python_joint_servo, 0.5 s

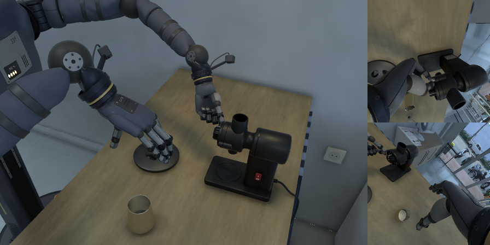R joints 77 52 -54 108 -119 92 -134, 568 -252 287, 0 0 -100, 100 0 0, 96, tips 15 -12 123, 21 106 124, 4 106 125, -13 107 122, -28 104 102. L joints 97 19 -119 60 -46 34 -50, 733 14 169, 41 -89 -22, -5 -26 96, 0, tips 17 -38 123, 16 -57 126, 6 -45 63, -10 -42 56, -22 -42 51. Torso joints 730. Base. Camera 730 -697 717, -12 78 -61, 99 17 1
right.servo_j([1.341, 0.915, -0.943, 1.884, -2.073, 1.605, -2.346])
right.gripper.move(0.096)
right.move_thumb(0.015, -0.012, 0.123)
right.move_index(0.021, 0.106, 0.124)
right.move_middle(0.004, 0.106, 0.125)
right.move_ring(-0.013, 0.107, 0.122)
right.move_little(-0.028, 0.104, 0.102)
left.servo_j([1.691, 0.324, -2.081, 1.054, -0.799, 0.588, -0.870])
left.gripper.move(0.000)
left.move_thumb(0.017, -0.038, 0.123)
left.move_index(0.016, -0.057, 0.126)
left.move_middle(0.006, -0.045, 0.063)
left.move_ring(-0.010, -0.042, 0.056)
left.move_little(-0.022, -0.042, 0.051)
torso.move(0.730)
base.move(0.000, 0.000, 0.000)

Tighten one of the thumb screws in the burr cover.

right.servo_j([1.341, 0.913, -0.944, 1.880, -2.074, 1.603, -2.348])
left.servo_j([1.783, 0.248, -2.216, 1.068, -0.889, 0.590, -0.736])
left.move_thumb(0.018, -0.067, 0.109)
left.move_index(0.024, -0.021, 0.105)
left.move_ring(-0.010, -0.043, 0.056)
left.move_little(-0.021, -0.041, 0.052)
